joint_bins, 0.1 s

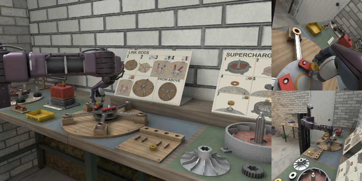R joints 90 28 -99 74 129 -69 -76, 509 -34 91, 0 0 -100, -38 93 0, 21, tips 12 22 105, 20 56 105, 5 55 106, -8 33 55, -18 33 50. Torso joints 634. Base. Camera -120 -917 384, 69 69 -22, 70 -71 -1

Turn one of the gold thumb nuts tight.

133 137 121 147 118 154 164 56 128 131 127 128 129 128 128 128 128 128 128 128 128 128 128 128 128 128 128
